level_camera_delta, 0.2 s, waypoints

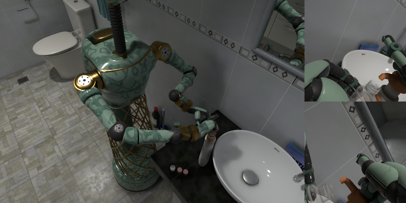R 248 753 493, 68 72 14, 68 -69 25, 0, tips 46 84 65, 19 40 47, 5 38 45. L 215 787 533, 23 38 -90, -94 -16 -31, 24, tips 12 -20 105, 18 -56 105, 3 -57 105. Camera 993, -2 75 66, 100 3 0

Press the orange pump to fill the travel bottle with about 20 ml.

R500509501500500500500t500500500i500503499m500503499 L500500500500500500485t501486497i500509498m500505498
